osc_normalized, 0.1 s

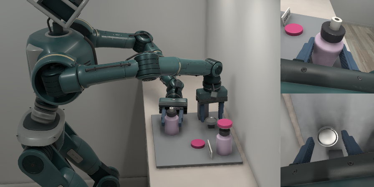R 597 -75 54, 0 -1 -100, -98 -19 0, 62. L 441 -108 56, -13 -96 -26, -99 13 0, 53. Base. Camera 362 -1681 928, -2 90 -43, 100 0 -4

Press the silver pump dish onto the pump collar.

[-0.001, 0.005, -0.009, 0.000, 0.000, 0.000, 0.60, 0.000, 0.000, 0.000, 0.000, 0.000, 0.000, 0.21, 0.000, 0.000, 0.000]
